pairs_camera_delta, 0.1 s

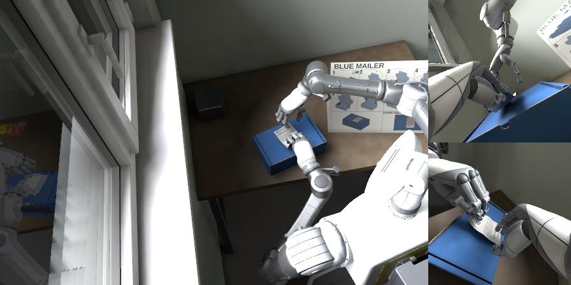R 312 -84 1752, 15 55 82, -91 39 -9, 34, tips 14 25 134, 25 76 136, 6 76 135, -11 77 131. L 314 -12 1713, -23 -32 92, 33 86 38, 0, tips 18 -45 134, 25 -58 135, 7 -56 136, -11 -51 131. Base. Camera 2373, -15 -55 -82

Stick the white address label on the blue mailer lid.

R: position x=-7 y=+19 z=+15 rotation rx=+0.2 ry=-0.2 rz=+0.2 thumb thumb_x=+0 thumb_y=+0 thumb_z=+0 index index_x=+0 index_y=-1 index_z=+0 middle middle_x=+0 middle_y=+0 middle_z=+0 ring ring_x=+0 ring_y=-1 ring_z=+0 | L: position x=+3 y=+9 z=+7 rotation rx=-1.5 ry=+0.5 rz=-0.1 thumb thumb_x=-3 thumb_y=-5 thumb_z=-2 index index_x=-1 index_y=+4 index_z=-2 middle middle_x=+0 middle_y=+1 middle_z=+0 ring ring_x=+0 ring_y=+0 ring_z=+0 | base forward=+0 left=+0 turn_left=+0.0
